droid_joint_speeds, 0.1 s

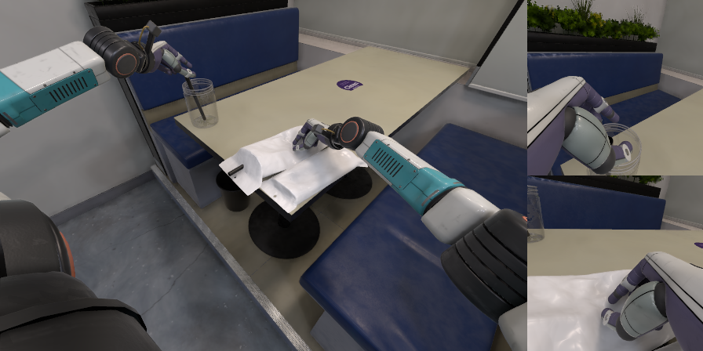R joints 72 -9 -77 43 89 -29 8, 620 286 253, -16 56 -82, 81 55 22, 0, tips 15 36 122, 16 59 122, 6 36 87, -9 31 78, -18 32 70. L joints -36 77 47 96 54 -33 81, 535 614 434, 72 -25 -65, -50 -83 -23, 14, tips 15 -24 122, 15 -71 123, 6 -36 87, -8 -32 79, -18 -32 71. Torso joints 378. Camera 119 48 655, 58 42 -70, 59 -81 0

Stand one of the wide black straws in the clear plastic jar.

[-0.03, -0.01, 0.03, -0.06, 0.04, 0.00, -0.09, 1.00, 0.000, 0.000, 0.000, 0.000, 0.000, 0.000, 0.000, 0.000, 0.000, 0.000, 0.000, 0.000, 0.000, 0.000, 0.000, -0.27, -0.04, 0.58, 0.06, 0.33, -0.27, -0.33, 0.86, 0.000, 0.000, 0.000, 0.000, 0.000, 0.000, 0.000, 0.000, 0.000, 0.000, 0.000, 0.000, 0.000, 0.000, 0.000, 0.010]
